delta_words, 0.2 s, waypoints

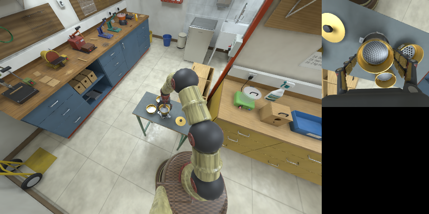R 39 935 569, 0 100 -1, -100 0 4, 105. Camera 1025, 0 84 54, 100 0 0

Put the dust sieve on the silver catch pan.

R down 1 near 1 close 10
